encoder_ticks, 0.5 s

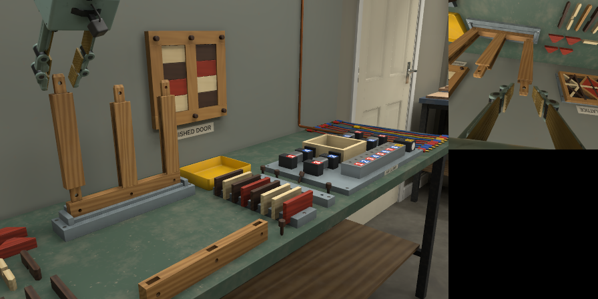R joints -37 36 89 -59 30 84, 932 501 350, 71 0 -71, 1 100 1, 55. Torso joints 135. Base. Camera 87 803 412, 71 -65 -28, -69 -73 -3
1625,2461,3057,1375,2390,3006,55,135,0,0,2048

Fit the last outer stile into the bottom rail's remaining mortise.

1625,2461,3057,1375,2390,3006,15,135,0,0,2048
